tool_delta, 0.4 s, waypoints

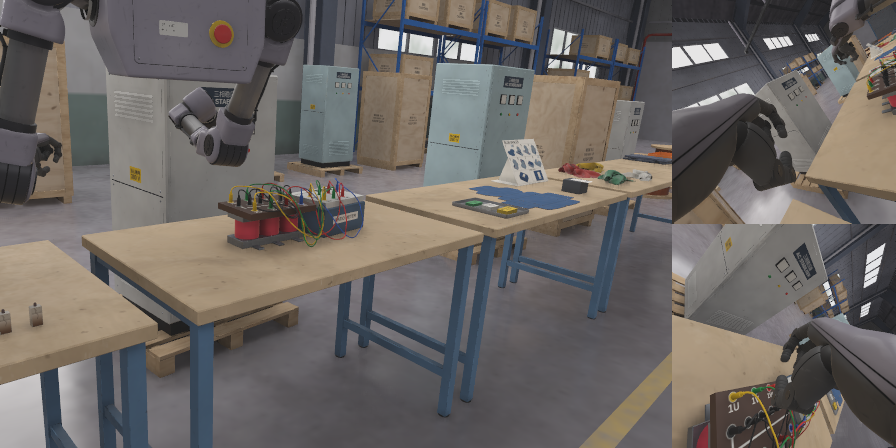R -365 249 1763, 28 92 26, -11 -24 97, 10, tips 16 29 108, 22 64 109, 5 44 74, -11 40 66, -27 38 59. L -735 269 1408, 12 80 59, -8 60 -79, 10, tips 15 -29 108, 22 -64 109, 5 -44 74, -11 -40 66, -27 -37 60. Base. Camera 552, 2 26 97, 100 -7 0

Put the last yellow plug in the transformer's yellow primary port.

R493504476501500500501t500500500i500500500m500500500r500500500l500500500 L500500500500500500499t500500500i500501500m500500500r500500500l499500500 B500500500
